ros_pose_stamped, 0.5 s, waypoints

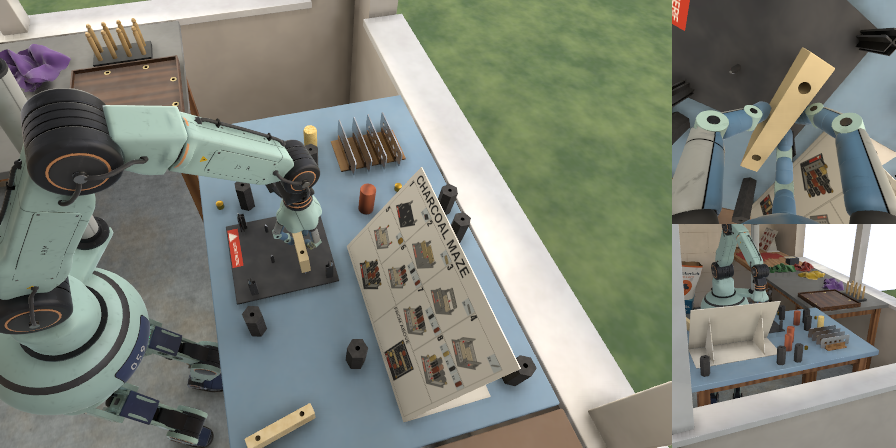R 391 269 92, 0 1 -100, 91 42 0, 21, tips 0 -23 147, 14 8 144, -14 8 144. Base. Camera 540 -223 932, -8 54 -84, 99 16 1
pose: {position: {x: 0.3915, y: 0.2695, z: 0.0918}, orientation: {x: -0.540, y: -0.842, z: -0.002, w: 0.004}}
gripper: {position: 0.0212}
thumb: {thumb_x: 0.0000, thumb_y: -0.0233, thumb_z: 0.1466}
index: {index_x: 0.0138, index_y: 0.0084, index_z: 0.1442}
middle: {middle_x: -0.0139, middle_y: 0.0085, middle_z: 0.1442}
base: {forward: 0.0000, left: 0.0000, turn_left: 0.000}

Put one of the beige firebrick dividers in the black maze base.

pose: {position: {x: 0.3929, y: 0.2682, z: 0.0862}, orientation: {x: -0.539, y: -0.842, z: 0.000, w: 0.014}}
gripper: {position: 0.0059}
thumb: {thumb_x: 0.0000, thumb_y: -0.0083, thumb_z: 0.1406}
index: {index_x: 0.0138, index_y: -0.0006, index_z: 0.1422}
middle: {middle_x: -0.0139, middle_y: -0.0005, middle_z: 0.1422}
